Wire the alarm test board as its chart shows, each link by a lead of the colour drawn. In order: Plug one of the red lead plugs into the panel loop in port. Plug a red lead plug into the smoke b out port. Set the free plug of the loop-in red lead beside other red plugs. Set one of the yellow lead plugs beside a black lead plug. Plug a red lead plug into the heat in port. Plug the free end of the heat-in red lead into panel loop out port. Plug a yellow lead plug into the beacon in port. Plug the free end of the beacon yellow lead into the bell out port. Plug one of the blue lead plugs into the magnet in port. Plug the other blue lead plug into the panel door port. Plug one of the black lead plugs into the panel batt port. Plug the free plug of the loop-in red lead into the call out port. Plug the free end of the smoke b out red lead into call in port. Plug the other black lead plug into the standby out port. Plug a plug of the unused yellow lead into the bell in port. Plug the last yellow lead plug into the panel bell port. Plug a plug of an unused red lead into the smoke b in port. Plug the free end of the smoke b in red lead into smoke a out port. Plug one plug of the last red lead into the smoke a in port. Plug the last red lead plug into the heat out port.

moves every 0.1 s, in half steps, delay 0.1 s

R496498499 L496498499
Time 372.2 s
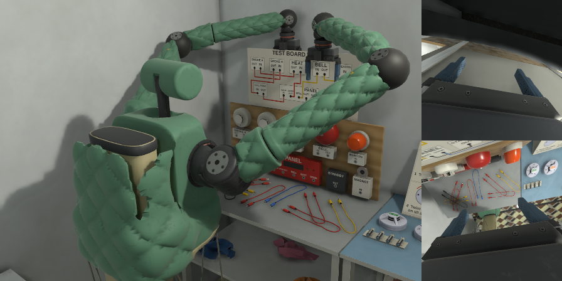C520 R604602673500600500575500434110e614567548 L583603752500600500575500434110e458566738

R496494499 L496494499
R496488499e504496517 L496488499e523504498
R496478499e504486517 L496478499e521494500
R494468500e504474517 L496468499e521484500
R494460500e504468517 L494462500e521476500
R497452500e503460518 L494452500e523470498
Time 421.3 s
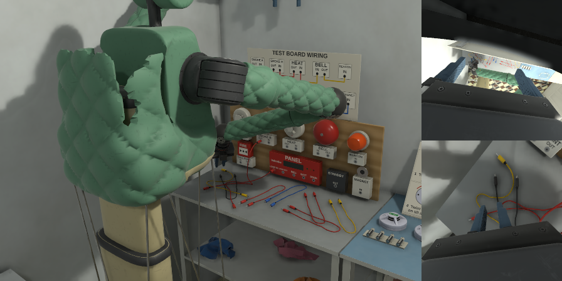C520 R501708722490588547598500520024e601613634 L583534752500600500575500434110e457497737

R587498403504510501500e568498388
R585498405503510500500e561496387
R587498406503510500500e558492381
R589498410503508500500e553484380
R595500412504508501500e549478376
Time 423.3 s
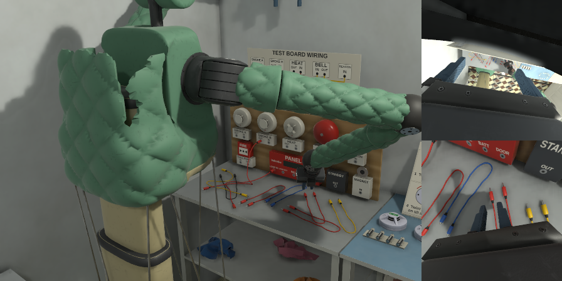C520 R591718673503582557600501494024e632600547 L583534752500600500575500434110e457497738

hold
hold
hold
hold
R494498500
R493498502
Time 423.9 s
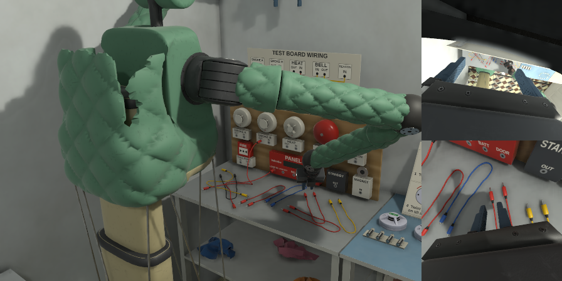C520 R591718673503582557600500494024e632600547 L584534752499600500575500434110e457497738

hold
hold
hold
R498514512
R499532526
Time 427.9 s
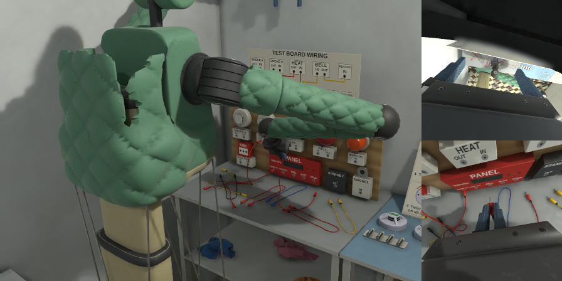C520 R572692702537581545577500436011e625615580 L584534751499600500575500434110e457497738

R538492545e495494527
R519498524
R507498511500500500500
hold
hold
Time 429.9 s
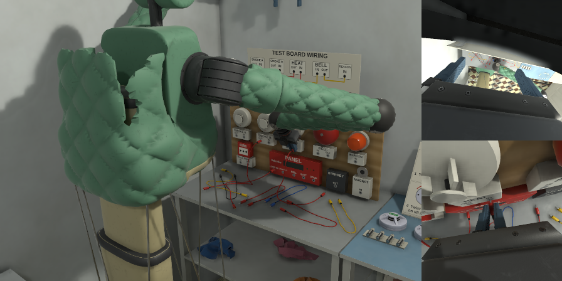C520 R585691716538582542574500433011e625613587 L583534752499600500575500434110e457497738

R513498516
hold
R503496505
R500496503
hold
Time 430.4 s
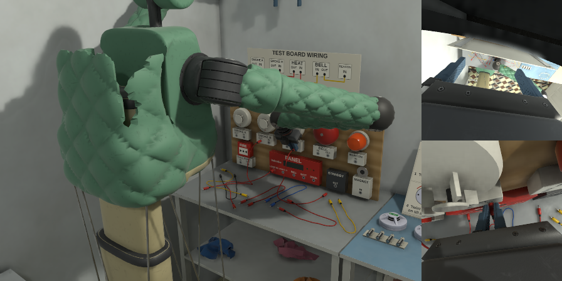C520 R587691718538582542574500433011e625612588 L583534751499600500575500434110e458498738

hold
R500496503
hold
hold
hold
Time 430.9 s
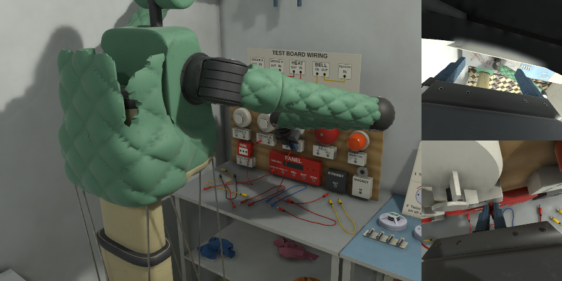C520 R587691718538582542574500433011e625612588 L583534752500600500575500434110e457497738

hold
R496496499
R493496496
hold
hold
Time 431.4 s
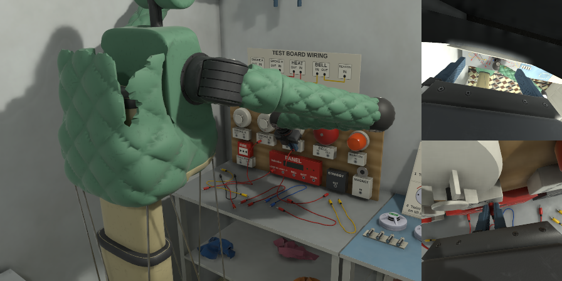C520 R587691718539582543574500433011e625612588 L584534752499600500575500434110e457497738

hold
hold
hold
R493496496499500502513
hold
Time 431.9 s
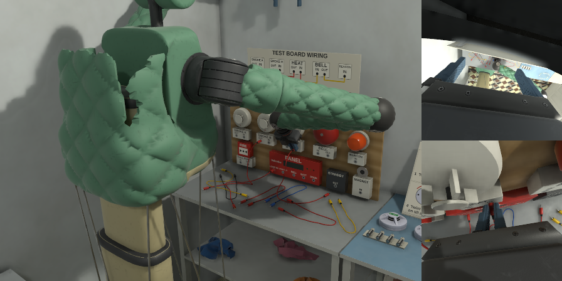C520 R586691718539581543574500433011e625612588 L583534752500600500575500434110e457497738

hold
hold
R494490495
R487474487
R482456472
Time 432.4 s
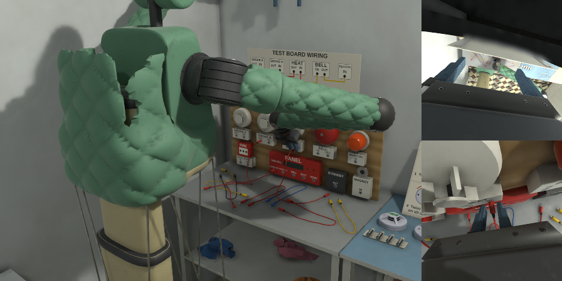C520 R585689716538582543574500433024e625612587 L583534752500600500575500434110e457497738

R482446453500504500500e511478481
R498454433500508500500e515476460
R529474415500510500500e517482433
R554500407500510500500e515490413
R564520405498510499500e512496408
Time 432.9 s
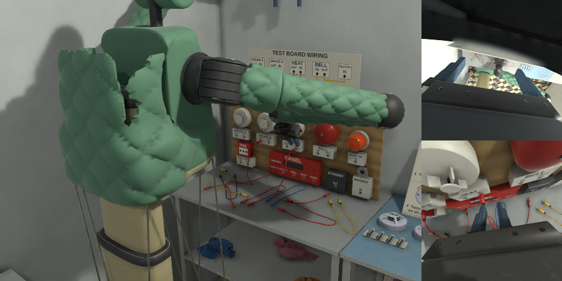C520 R586680703540582541571500430024e629607576 L583534752500600500575500434110e457497738

R562536411498508499500e505504413
R551558420500506500500e499514426
R541578433500506500500e494526442
R534590447500506500500e490534463
R525598458e487538478
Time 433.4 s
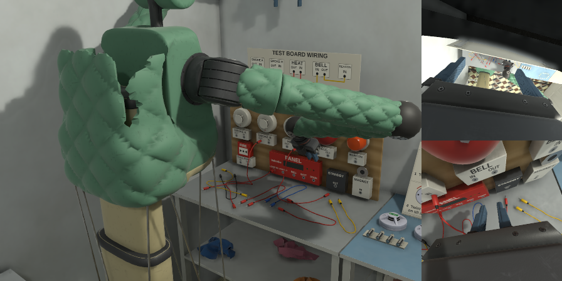C520 R601692682543582538566500425024e631608554 L584534751499600500575500434110e457497738

R521600466501502498500e486542488
R515588473501502498500e487538500
R506564484
R501536493
R498518499
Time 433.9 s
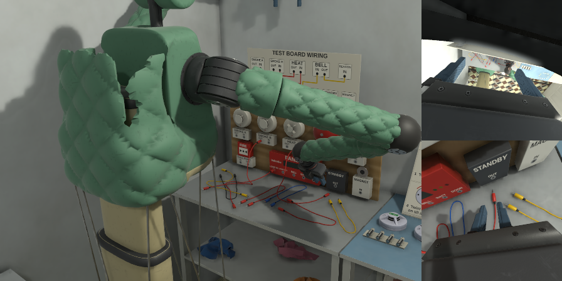C520 R607715675544582537564500423024e628617549 L583534752499600500575500434110e457497738

R497506500
hold
hold
hold
hold
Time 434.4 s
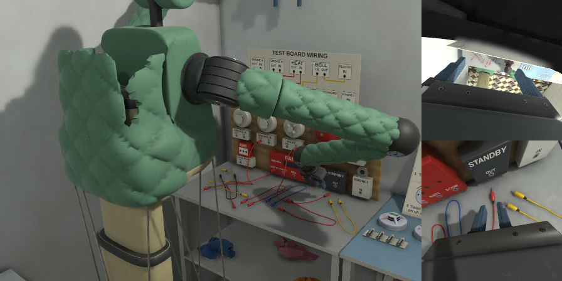C520 R607718674544582537564500423024e627618549 L583534752500600500575500434110e457497738

R508514506498502499500
R518532515
R526548522
R529550522500502500500e492522538
R524544518e492520538
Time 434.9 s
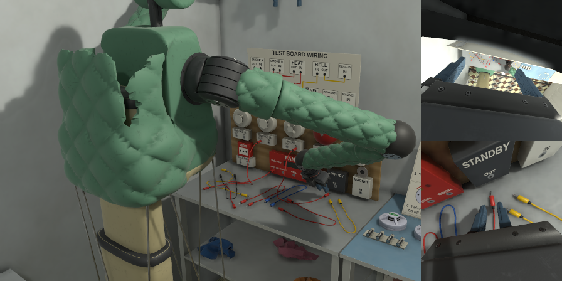C520 R612727678545582536563500423024e626622554 L583534752499600500575500434110e457497738

R518530513e494514529
R509516508
R502506504500500500500
hold
R498498499
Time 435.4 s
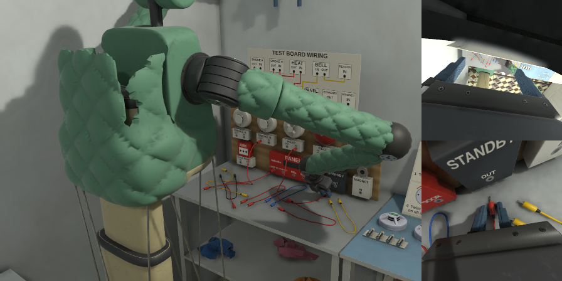C520 R615732680545582536563500422024e625624556 L583534752500600500575500434110e457497738

R497498500500500500476
hold
hold
hold
hold
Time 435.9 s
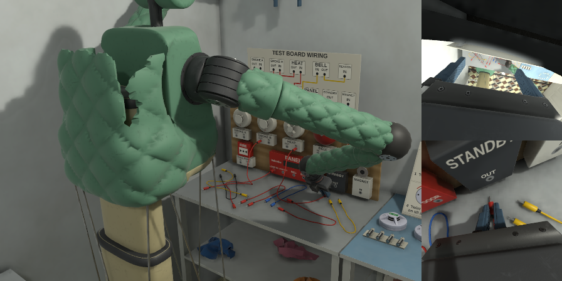C520 R615733680544582536563500422010e625624556 L583534752499600500575500434110e457497738

hold
R493474499
R486452498
R460432498500498500500e509480502
R431428495500496500500e508482506
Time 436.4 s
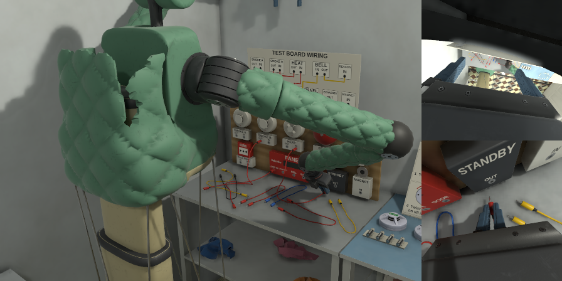C520 R613727680545582536563500422010e626622555 L584534752499600500575500434110e457497738

R407432495500494500500e503490515
R395444498498494499500e498504524
R385456503498494499500e493514539
R384466507500494500500e490522549
R382474516500494500500e487528559
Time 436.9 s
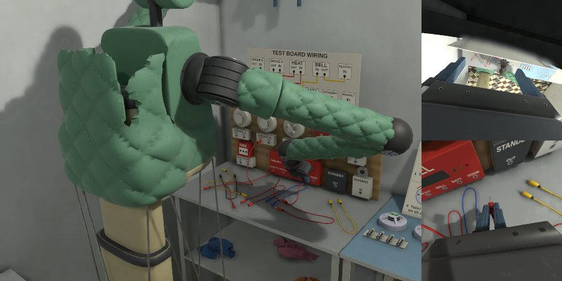C520 R589712680543582538567499426011e626621558 L583534752500600500575500434110e457497738

R385484521500496500500e482534568
R392490542500494500500e475536586
R406498565500492500500e470534598
R438510589500492500500e468528601
R468520604500494500500e467522598
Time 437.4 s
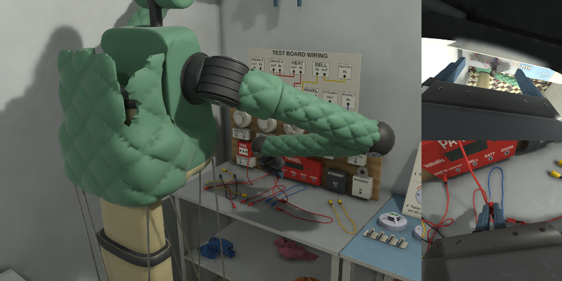C520 R563710690541582540571500430011e621629575 L583534752499600500575500434110e457497738

R496526611500494500500e469516589
R511532611501494498500e469514584
R526538600e471512569
R534542584503496500500e472512555
R535536558e479510537
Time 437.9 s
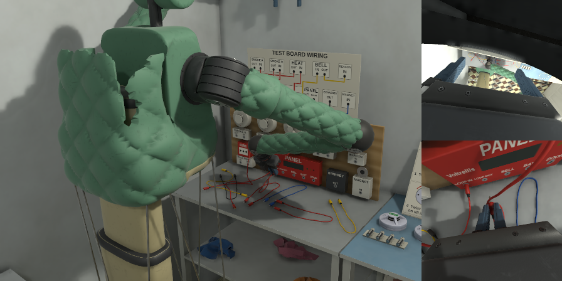C520 R564719717540582542574499432011e613633597 L583534752499600500575500434110e457497738

R527528533
R517514514500500500500
R509506505
hold
hold
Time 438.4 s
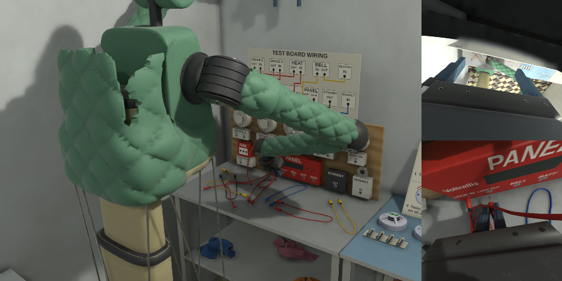C520 R569725725539582543574500433011e610634601 L583534752500600500575500434110e457497738

hold
hold
hold
R500498497
hold
R500496497
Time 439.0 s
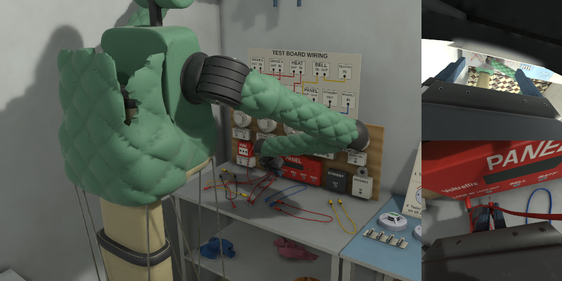C520 R569725724539582543574500433011e610634601 L583534752500600500575500434110e457497738

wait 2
R498498499
hold
R500498500
R503496505497498503500
R508494509
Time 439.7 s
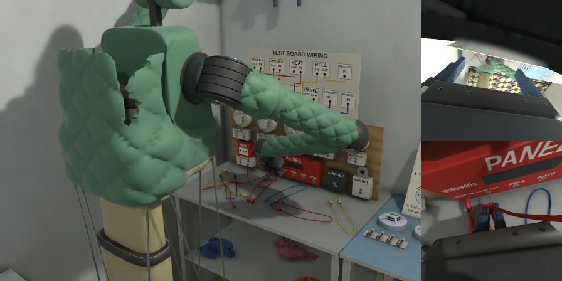C520 R569725724539582543574500433011e610634601 L583534752500600500575500434110e457497738

R511494512
R513498513
R511498515
R516496516e495494519
R516496518
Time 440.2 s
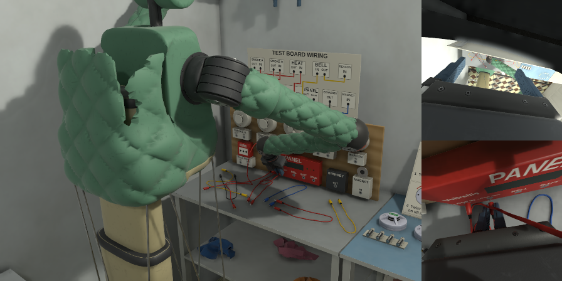C520 R572725727537583542575500434011e610633602 L583534752500600500575500434110e457497738

R517496517
R514496514
R508496509
R506496505
R503496503
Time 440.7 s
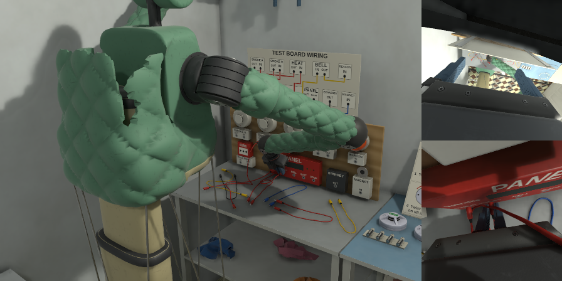C520 R573725729536584541575500434011e610632604 L583534752500600500575500434110e458497738

hold
hold
hold
R500496500
R497496497
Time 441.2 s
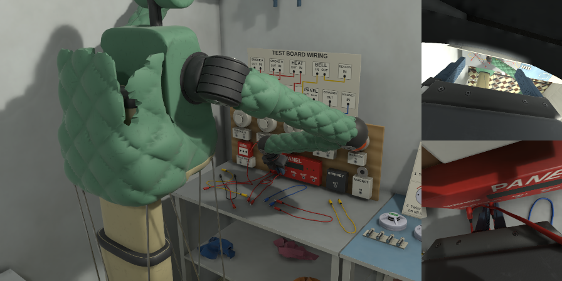C520 R573725729537583541575500434011e610633603 L583534752500600500575500434110e457497738

hold
hold
hold
hold
R497496495500500500513
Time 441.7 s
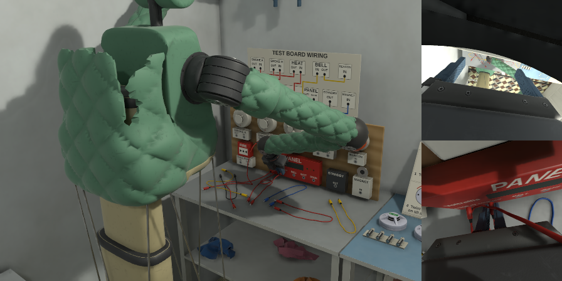C520 R573725729537583542575500434011e610633603 L583534752500600500575500434110e457497738

hold
hold
hold
R498496499
hold
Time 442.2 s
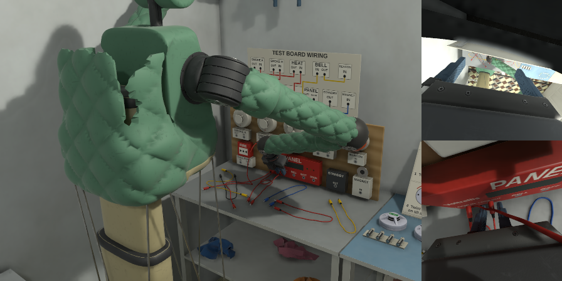C520 R573725728537583542575500434024e610633603 L583534752500600500575500434110e457497738

R494486495
R484466484e507488501
R477434475500498500500e518472494
R473402470501494498500e527458486
R482382475501488498500e534444481
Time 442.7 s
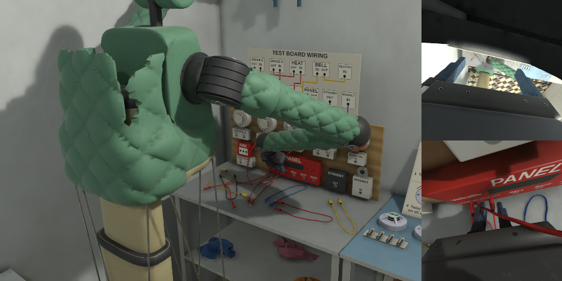C520 R570718726537583542575500434024e613630601 L583534752499600500575500434110e457497738

R491370479503484497500e538434480
R513378475503480497500e542428462
R534396453504476498500e548428431
R556418430504474498500e551432396
R569446409504474498500e544444373
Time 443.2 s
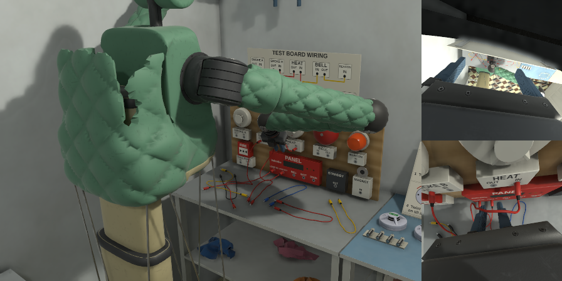C520 R571689718532581550584500446024e624613591 L583534752500600500575500434110e457497738

R572468401504476498500e534452366
R575482398504478498500e525456362
R577494395503480497500e515460364
R582502394503480497500e507460365
R576514400504480498500e499466377
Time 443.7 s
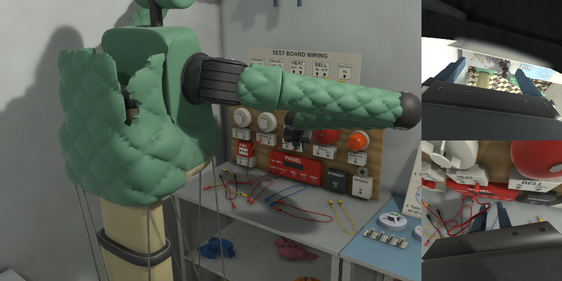C520 R590682694521579558594500465024e633600555 L583534752500600500575500434110e457497738

R574526403504480498500e492474389
R567538408504480498500e487480403
R566554409503482500500e486484417
R561570415503482500500e488490440
R553582424503484500500
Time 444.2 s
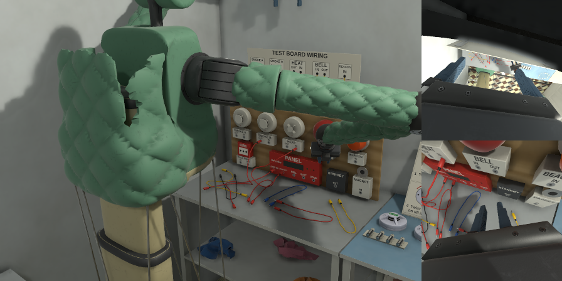C520 R610690670512576564598500482024e630593524 L583534752500600500575500434110e457497738

R549590432503484500500
R543596437503486500500
R531584453501490498500
R517570470501494498500
R505542488
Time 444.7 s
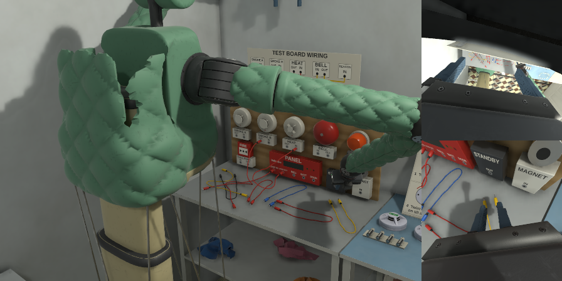C520 R623713653503575567600500495024e628595515 L584534752499600500575500434110e457498738

R497520497
R496506499
hold
hold
hold
